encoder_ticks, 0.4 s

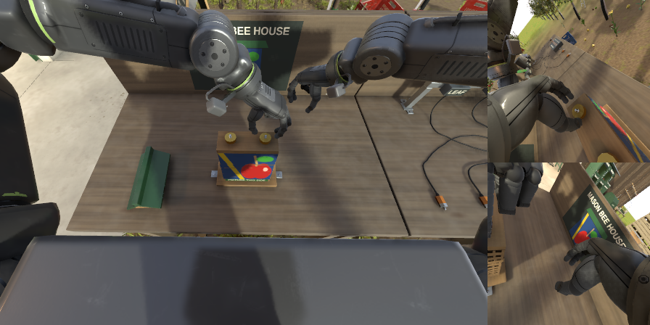R joints 121 55 -122 121 85 -42 29, 483 -146 222, 0 0 -100, 77 64 0, 40, tips 12 13 104, 20 65 105, 5 65 105, -9 34 56, -18 33 50. L joints 113 28 -106 117 113 -41 -12, 375 -48 239, 0 1 -100, 5 100 1, 38, tips 12 -14 104, 20 -64 105, 5 -65 105, -8 -34 55, -18 -33 50. Torso joints 712. Base. Camera 119 0 564, 47 1 -88, 1 -100 0
3428,2678,660,3425,3017,1565,2373,40,12,13,104,20,65,105,5,65,105,-9,34,56,-18,33,50,3332,2364,843,3382,3336,1582,1910,38,12,-14,104,20,-64,105,5,-65,105,-8,-34,55,-18,-33,50,712,0,0,2048

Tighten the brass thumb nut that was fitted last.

3427,2677,660,3424,3016,1565,2373,40,12,12,104,20,66,105,5,65,105,-9,34,56,-18,33,49,3517,2302,696,3491,3008,1693,2591,37,12,-14,105,20,-65,106,5,-65,105,-9,-34,55,-17,-32,50,713,0,0,2048
